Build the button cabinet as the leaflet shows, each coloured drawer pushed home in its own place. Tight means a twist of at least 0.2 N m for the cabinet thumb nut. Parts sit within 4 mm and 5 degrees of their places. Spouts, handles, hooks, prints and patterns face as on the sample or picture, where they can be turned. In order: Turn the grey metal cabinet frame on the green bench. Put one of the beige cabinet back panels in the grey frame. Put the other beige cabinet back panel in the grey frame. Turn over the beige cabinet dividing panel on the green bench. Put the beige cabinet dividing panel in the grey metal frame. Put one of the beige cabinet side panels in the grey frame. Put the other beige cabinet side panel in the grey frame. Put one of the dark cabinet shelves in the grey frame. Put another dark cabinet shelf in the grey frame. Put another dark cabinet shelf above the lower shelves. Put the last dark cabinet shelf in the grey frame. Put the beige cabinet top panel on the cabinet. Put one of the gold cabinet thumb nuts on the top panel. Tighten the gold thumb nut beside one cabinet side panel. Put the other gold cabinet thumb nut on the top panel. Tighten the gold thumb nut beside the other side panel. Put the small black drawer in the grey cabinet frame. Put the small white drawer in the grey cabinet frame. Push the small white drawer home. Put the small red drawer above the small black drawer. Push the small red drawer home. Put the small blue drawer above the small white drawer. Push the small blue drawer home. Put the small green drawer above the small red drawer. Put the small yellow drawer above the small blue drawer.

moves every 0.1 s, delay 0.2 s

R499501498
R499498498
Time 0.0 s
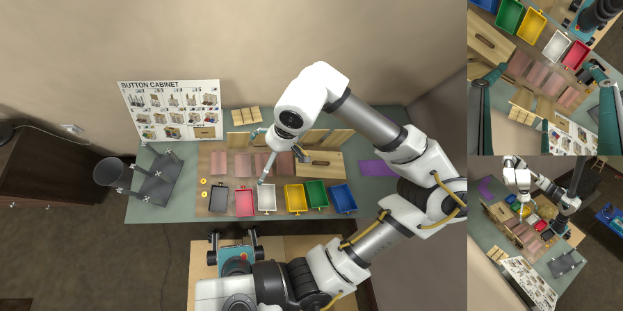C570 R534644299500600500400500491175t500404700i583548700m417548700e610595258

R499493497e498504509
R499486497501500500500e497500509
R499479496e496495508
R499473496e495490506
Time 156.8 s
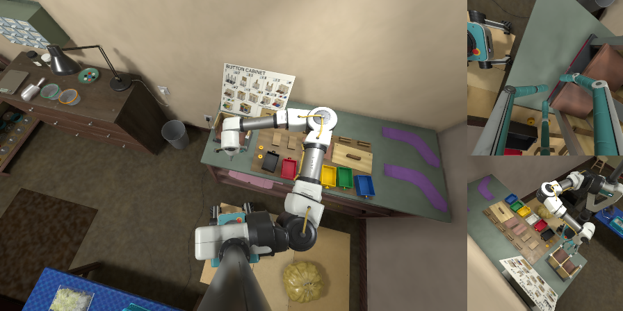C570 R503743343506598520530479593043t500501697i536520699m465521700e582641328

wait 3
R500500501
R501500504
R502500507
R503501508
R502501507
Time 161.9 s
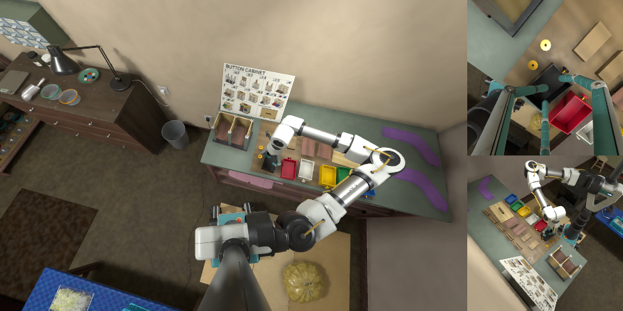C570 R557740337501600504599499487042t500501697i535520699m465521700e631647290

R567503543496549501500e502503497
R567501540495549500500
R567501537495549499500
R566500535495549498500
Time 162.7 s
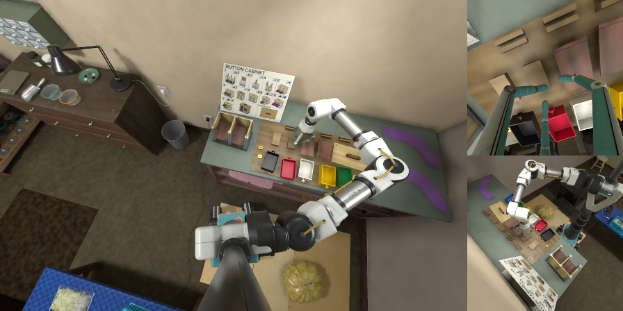C570 R600742363498600491535492407042t500501697i535520699m465521700e634650284

R551506524495539495500e476506535
R537512517497529496500e477507534
R521514509499517497500e482509526
R510512503
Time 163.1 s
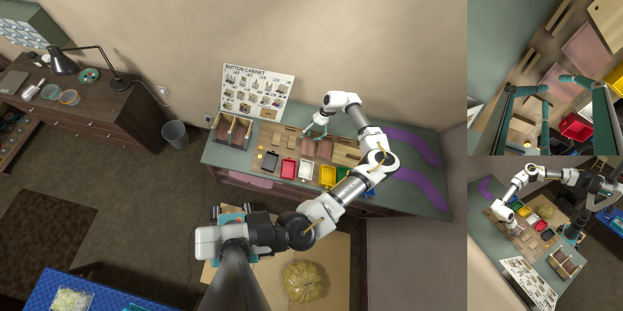C570 R618743371496599485486485402042t500501697i535520699m465521700e630651290

R503508499500503499500
hold
hold
hold
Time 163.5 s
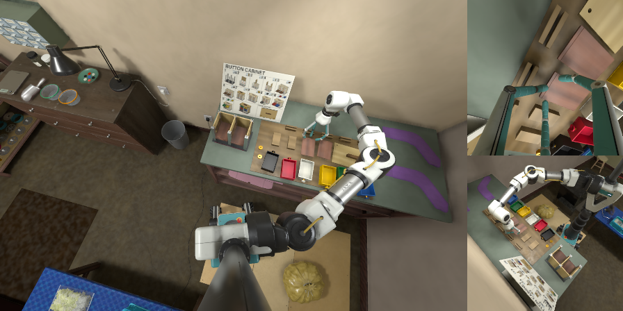C570 R622746373496599485475484404042t500501697i535520699m465521700e628652293

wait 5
Ri515509500m486508500
hold
Rm488507500
hold
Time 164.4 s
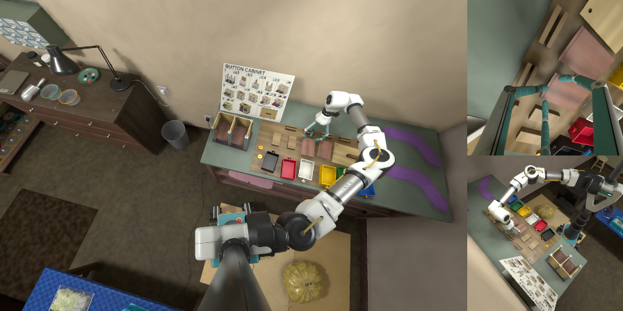C570 R622746373496599485475484404047t500501697i539522700m462522700e628652293

hold
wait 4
R498504498
R497509498
R497514498
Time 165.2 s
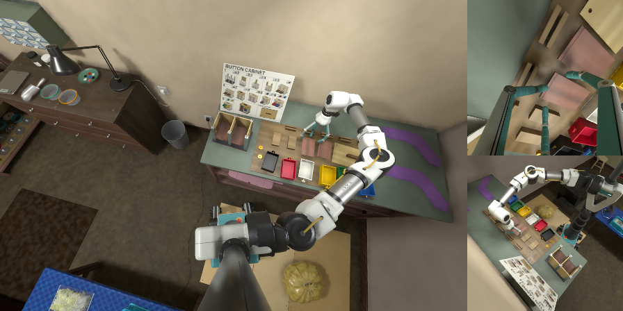C570 R622746373496599485475484404065t500501697i550529699m450529700e628652293

R498516497
R498513495
R498508494
hold
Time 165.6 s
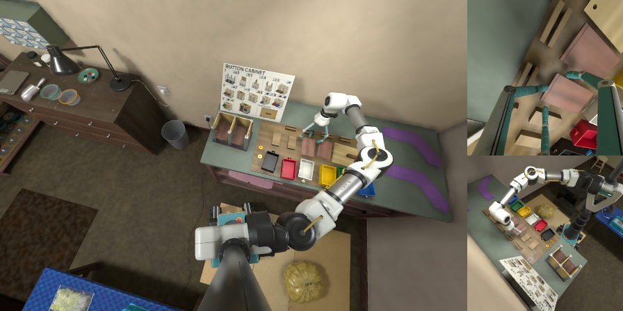C570 R622750373496599485475484404065t500501697i550529699m450529700e628653294

hold
hold
Rt500500499
hold
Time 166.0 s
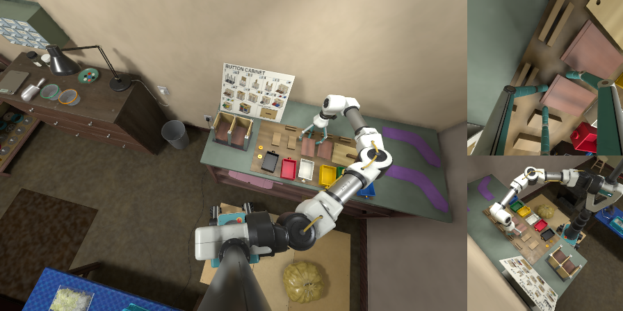C570 R621752373496599485475485404065t500501697i550529699m450529700e628654294

Rt500501499
Rt500502499i491495500m509494499
Rt500503500
Rt500503500
Rt500503500i491495500m506497500
Ri486493499m510496500
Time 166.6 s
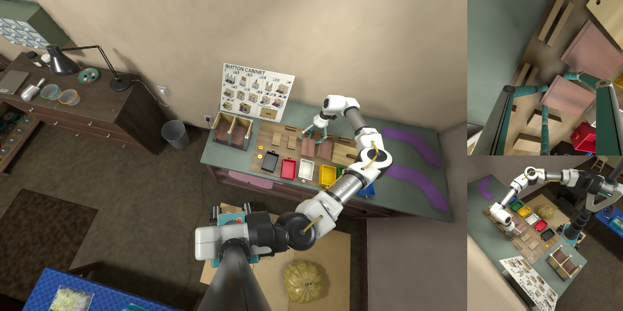C570 R621752372496599485475484404057t500501697i546526700m455525699e628654294

Rt500503499i484492498m513495500
Ri483493499m515495500
Rt500504498i482494498m517495499
Ri481496498m518496498
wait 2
R499495499
R497489500500499500500
R486478499501496500500
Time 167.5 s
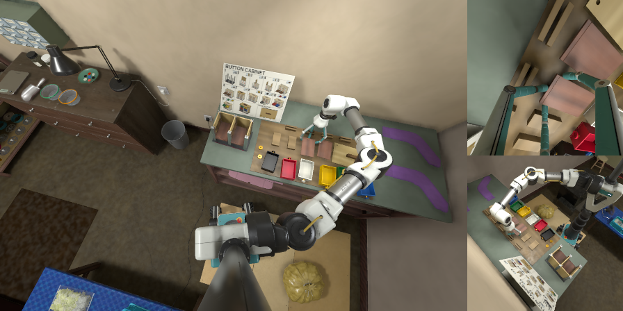C570 R621752372496599485475484404054t500501697i544524700m457524700e628654294

R470469497502492501500
R450464494503487503500
R433464491503483504500
R423466489504479504500e492488510
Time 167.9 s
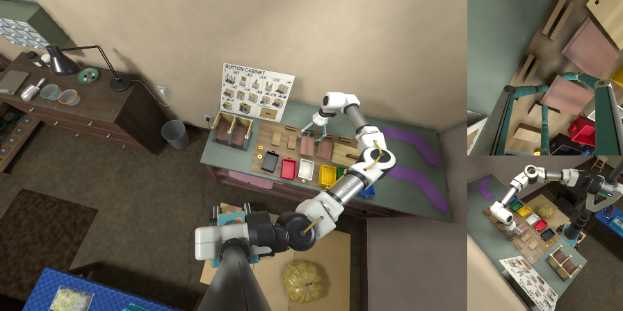C570 R616745373496599486481486403055t500501697i544524700m457524700e628652293

R418468485505475504500e491488511
R418472478506471505500e493490509
R418477472507466506500e494494508
R420482465508461506500e496496505
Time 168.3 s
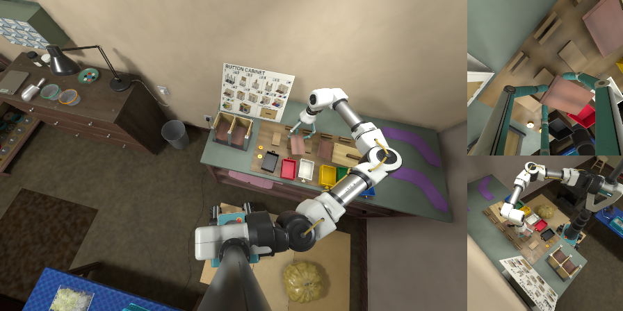C570 R593735370495599490504490401055t500501697i544524700m457524700e629648292

R422487460509457506500e497498504
R424490455510454506500e496499505
R427493452511453505500e496500506
R429495451512452504500e494498509
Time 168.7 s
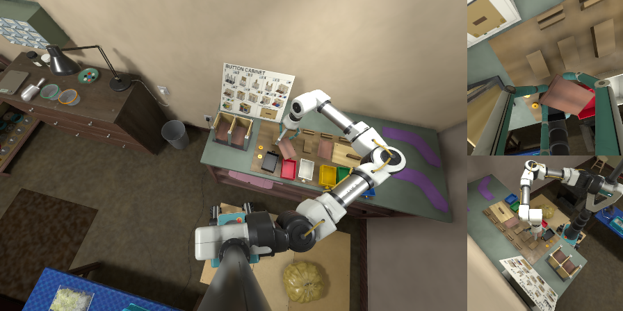C570 R568729360492600497546501411055t500501697i544524700m457524700e629645291

R430497450513452503500
R429496451513452502500
R429496451513452501500
R430497451514453499500
